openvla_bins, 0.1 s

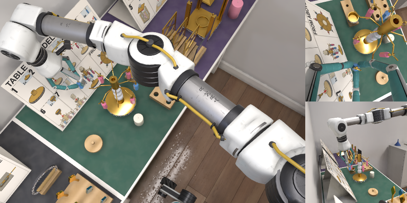R -256 -65 971, 31 29 90, 11 93 -34, 13, tips 0 -13 198, 10 6 199, -11 6 198. Base. Camera 1078, -1 -34 -94

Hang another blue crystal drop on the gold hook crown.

134 132 129 130 131 132 0 128 128 128 128 128 128 128 128 128 128 128 128
